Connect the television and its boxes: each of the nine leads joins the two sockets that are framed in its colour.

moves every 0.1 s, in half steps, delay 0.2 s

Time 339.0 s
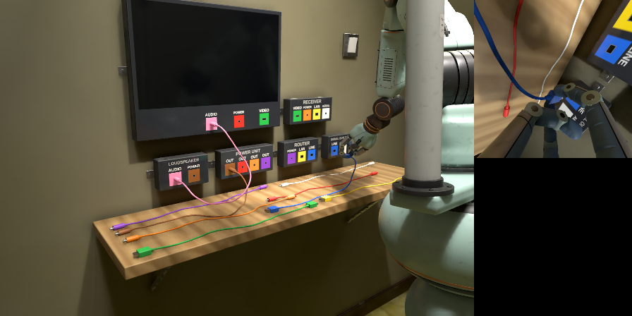C513 R602568572469575559466433566023t500529602i515501645m485502646e613442503

R486500525
hold
hold
hold
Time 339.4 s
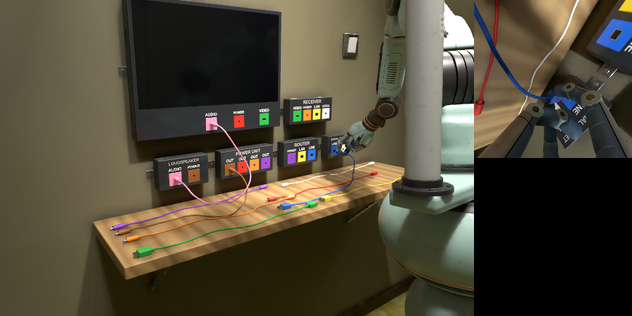C513 R601568582463575555458433562023t500529602i515501645m485502646e615446507

R496496504500504500500
R493492511500506502500
R491494511
R493498509
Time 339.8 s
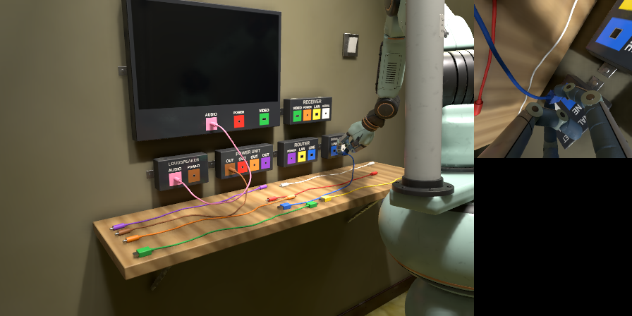C513 R601568582463574556459433562023t500529602i515501645m485502646e614446507

R495500509
R495500507
R495500507
R495500507
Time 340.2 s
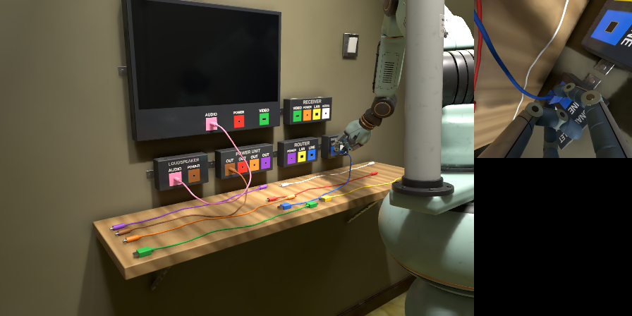C513 R599567585464574556461433563023t500529602i515501645m485502646e613446507

R495502507
R495502509
hold
hold
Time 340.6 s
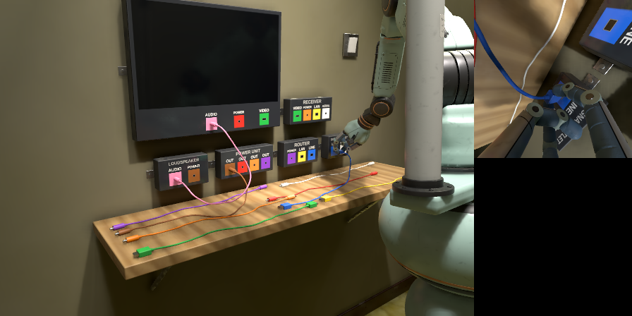C513 R598567585464574556461433563023t500529602i515499644m485500645e613446507

hold
R497502506
R495502509
R493502509
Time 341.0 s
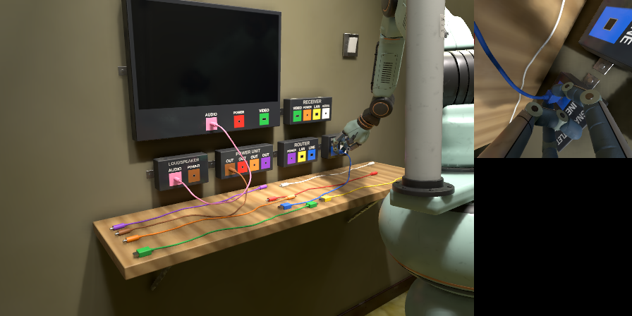C513 R598567586464574556461433563023t500529602i515498644m485499645e613447507

R495502509
hold
hold
hold
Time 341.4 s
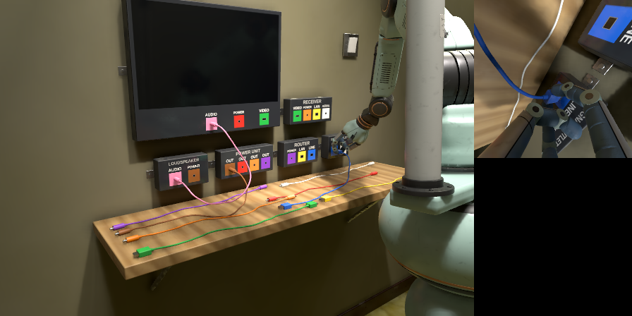C513 R598567587464574556461433563023t500529602i515497644m485498644e612447507

hold
Ri510506498m489507499
Rm490506498
Ri510506498m490506498
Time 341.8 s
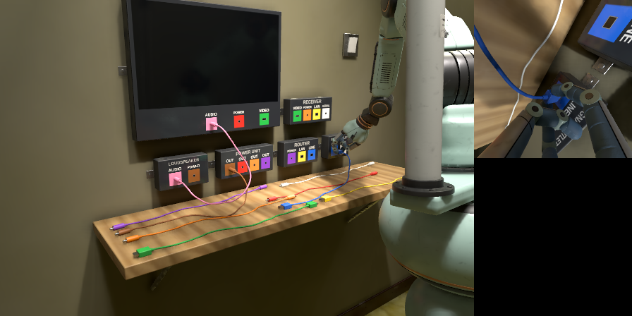C513 R598567587464574556461433563023t500529602i515497643m485498644e612447507

Ri508507502m493506501
Ri500506504m501505503
Ri496506504m505505503
Ri494503503m507503502
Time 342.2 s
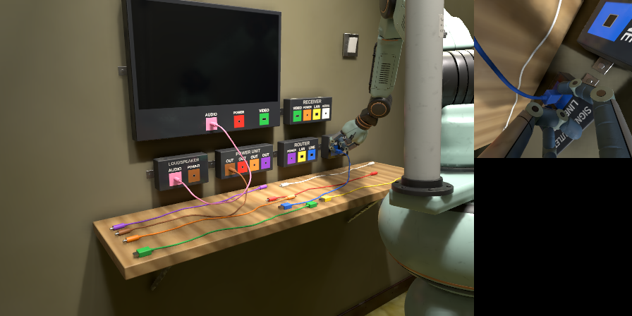C513 R597567588463574556461433563036t500529602i524504641m475504642e612447508

Ri495502502m505502502
Rm503501501
hold
Ri499500500
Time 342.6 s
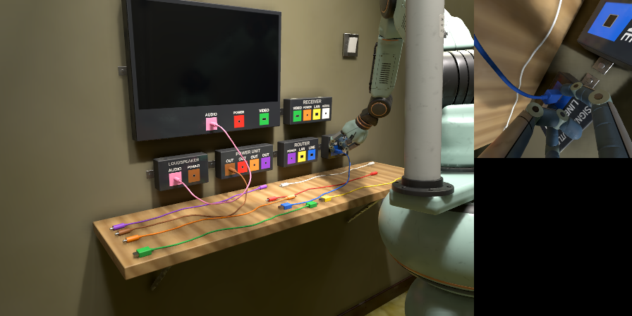C513 R597567587463574556461433563033t500529602i520510646m480510646e612447508

hold
R500500498
R509502487
R518504474500498498500
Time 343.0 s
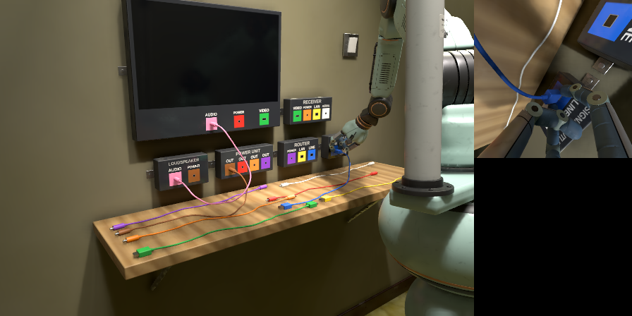C513 R597567587464574556461433563032t500529602i519510647m481510647e612447508

R523506470500496498500
R521506470500496500500i499500500
R512504481
R503502494500498500500
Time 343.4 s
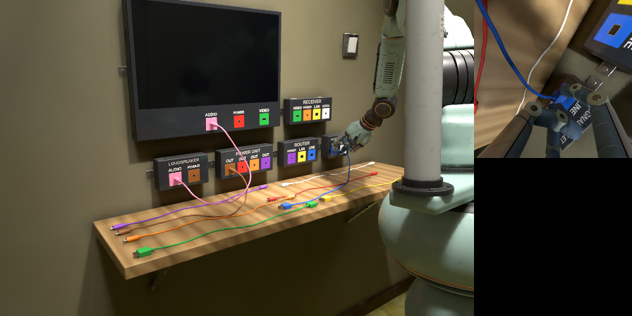C513 R600568583463574556459433562032t500529602i519510647m481510647e614446507

hold
hold
R500500500i491495500m508495500
Ri490495500m510494500
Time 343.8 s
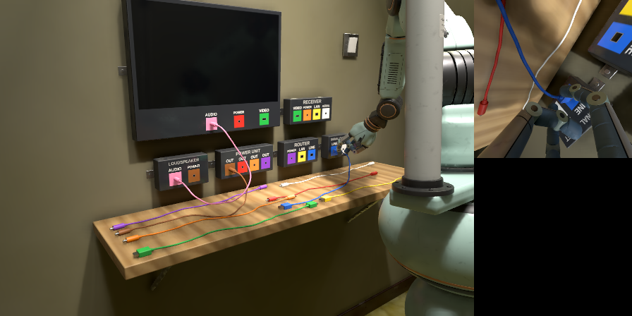C513 R602569580462574555458433562031t500529602i518510647m481510647e616446506

Rm509495500
hold
hold
hold
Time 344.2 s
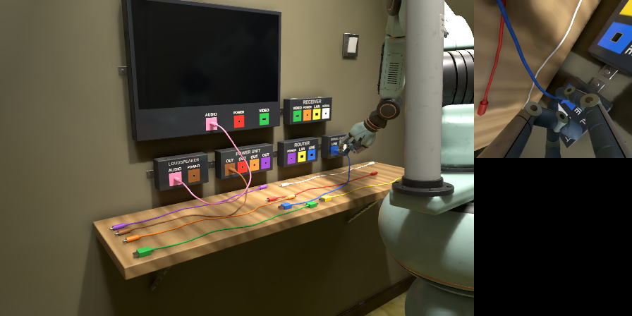C513 R602569580462574555458433562019t500529602i510506647m489506647e616446506

hold
hold
hold
R495500509
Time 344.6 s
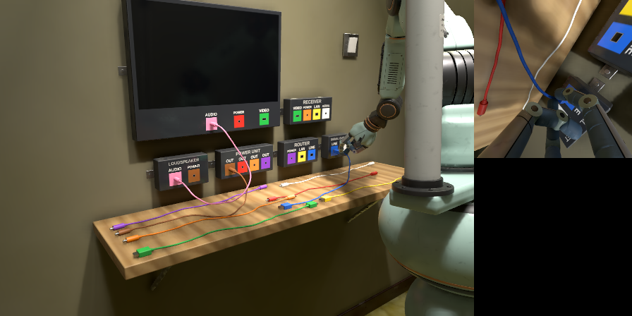C513 R602569580462574555458433562017t500529602i509506647m491505647e616446506

R490498517
R486498521
R484500522i498502500m502503500
R482500526i497508501m502509501
